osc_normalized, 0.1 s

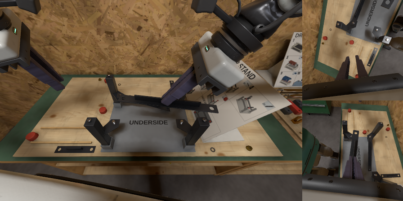R 357 0 276, 0 50 -87, 100 0 0, 3. L 366 340 285, 23 7 -97, -79 -57 -23, 22. Base. Head 9 49. Camera 147 12 506, 65 10 -75, 15 -99 0

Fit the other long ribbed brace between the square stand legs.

[0.000, 0.000, 0.000, 0.000, 0.000, 0.000, 1.00, 0.000, 0.000, 0.000, 0.000, 0.000, 0.000, 0.65, 0.000, 0.000, 0.067, 0.000, 0.000]
